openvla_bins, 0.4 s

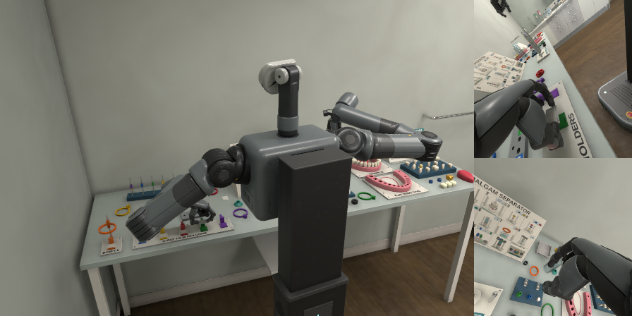R 445 -91 1603, 3 92 40, -2 -40 92, 17, tips 17 23 124, 26 69 125, 6 44 75, -13 40 67. L -150 283 1518, 8 91 40, -91 23 -34, 19, tips 17 -22 108, 26 -69 109, 6 -45 65, -13 -42 58. Base. Camera 1754, -4 -92 -40

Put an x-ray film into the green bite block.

128 128 128 128 128 128 44 128 128 128 128 128 128 128 128 128 128 128 128 129 136 132 132 131 130 9 128 128 128 128 128 128 128 128 128 128 128 128 128 128 128
